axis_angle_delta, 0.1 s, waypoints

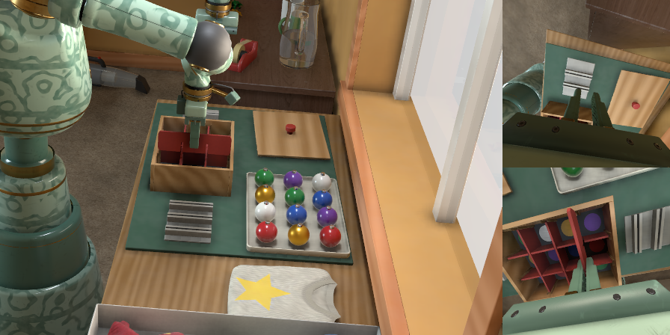R 382 -78 875, 0 0 -100, -28 -96 0, 3. L 508 240 957, 0 0 -100, 96 -29 0, 20. Base. Camera -31 -1631 1768, 29 81 -51, 95 -29 9

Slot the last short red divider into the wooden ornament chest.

right position: -0.1 0.0 -0.5; rotation: 0.25 0.94 -0.23 0.5; gripper: 0.0
left position: 0.0 0.0 0.0; rotation: -0.09 0.44 0.89 0.7
base: 0.0 -0.1 0.0
